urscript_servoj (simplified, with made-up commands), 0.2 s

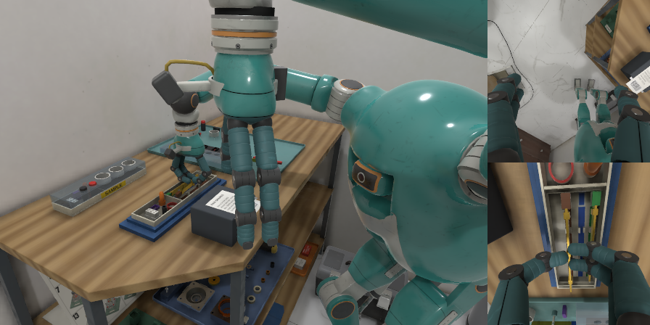R joints 118 69 -85 95 102 -86 92, 543 -215 44, -5 -1 -100, 76 -65 -3, 0, tips 0 -9 130, 12 7 131, -12 7 131. L joints 156 75 -102 83 -59 103 -51, 522 263 288, 0 0 -100, 0 -100 0, 126, tips 0 75 145, 12 -74 147, -12 -74 147. Torso joints 353. Base. Camera 593 555 462, -22 -88 -42, -97 23 3
right: servoj([2.0556, 1.1972, -1.4757, 1.6569, 1.7718, -1.4983, 1.6118])
right: rq_move(255)
right: set_thumb([0.000, -0.009, 0.130])
right: set_index([0.012, 0.007, 0.131])
right: set_middle([-0.012, 0.007, 0.131])
left: servoj([2.7198, 1.3061, -1.7725, 1.4504, -1.0379, 1.8054, -0.8849])
left: rq_move(0)
left: set_thumb([0.000, 0.075, 0.145])
left: set_index([0.012, -0.074, 0.147])
left: set_middle([-0.012, -0.074, 0.147])
set_torso([0.353])
set_base([0.000, 0.000, 0.0000])

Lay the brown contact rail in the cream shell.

right: servoj([2.0503, 1.1959, -1.4766, 1.6576, 1.7682, -1.4936, 1.6122])
right: set_thumb([0.000, 0.002, 0.123])
right: set_index([0.012, -0.002, 0.126])
right: set_middle([-0.012, -0.005, 0.123])
set_base([0.000, 0.000, 0.0001])
